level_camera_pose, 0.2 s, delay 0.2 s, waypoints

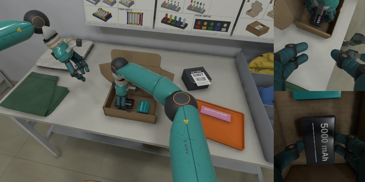R -68 641 482, 1 100 0, -19 0 -98, 51, tips 0 -34 145, 12 34 147, -12 34 146. L -227 449 483, 42 90 -8, 11 -14 -98, 40, tips 0 29 146, 12 -28 147, -12 -28 147. Base. Camera 1477, 0 76 65, 100 1 0
R483660370501600500481500402051t500500500i500500500m500500500 L443612371542590492511486402040t500500500i500500500m500500500 B500500500

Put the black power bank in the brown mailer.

R483664370500600500480500402047t500499500i500499500m500499500 L443612371542590492513486402040
